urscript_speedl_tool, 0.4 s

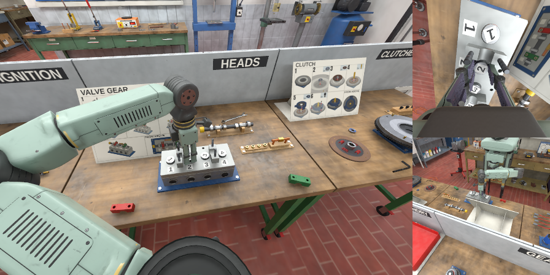R -64 438 363, 0 100 0, -40 0 92, 28. Base. Head -10 44. Camera 543, 0 69 72, 100 0 0

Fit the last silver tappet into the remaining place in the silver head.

speedl(in_tool([0.000, 0.000, 0.001, 0.00, 0.00, 0.00]), a=5)
rq_move(172)
set_base([0.000, 0.000, 0.000])
set_head([0.00, 0.00])
